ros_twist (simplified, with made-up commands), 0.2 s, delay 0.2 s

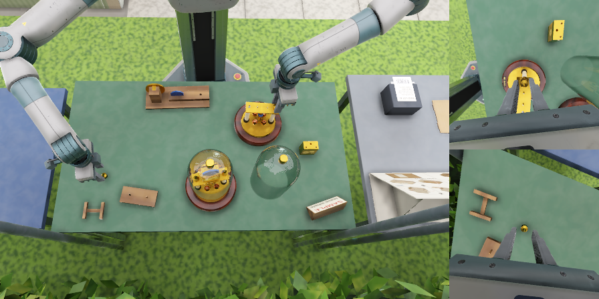R 621 -452 57, 0 0 -100, -100 -6 0, 40. L 491 205 170, 0 0 -100, 100 -1 0, 26. Base. Camera 987 -85 1189, -33 8 -94, 14 99 3

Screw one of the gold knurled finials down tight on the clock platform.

right_twist: {linear: {x: 0.000, y: 0.000, z: 0.000}, angular: {x: 0.00, y: 0.00, z: 0.00}}
right_gripper: {position: 0.040}
left_twist: {linear: {x: 0.001, y: 0.001, z: -0.003}, angular: {x: 0.00, y: 0.00, z: -2.06}}
left_gripper: {position: 0.003}
cmd_vel: {linear: {x: 0.000, y: 0.000}, angular: {z: 0.00}}
